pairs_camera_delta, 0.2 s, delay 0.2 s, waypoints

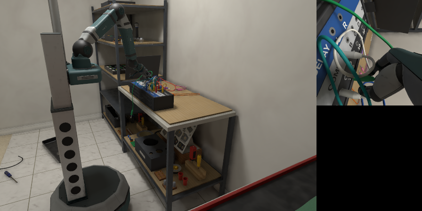R -52 -205 1687, 69 68 26, 4 -39 92, 10, tips 15 29 124, 15 65 125, 7 43 73. Base. Camera 1339, 0 -94 -35

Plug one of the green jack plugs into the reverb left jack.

position x=-1 y=-2 z=+0 rotation rx=+1.1 ry=+1.9 rz=+8.9 thumb thumb_x=+0 thumb_y=+0 thumb_z=+0 index index_x=+0 index_y=-1 index_z=+0 middle middle_x=-1 middle_y=+0 middle_z=+2 | base forward=+0 left=+0 turn_left=+0.0
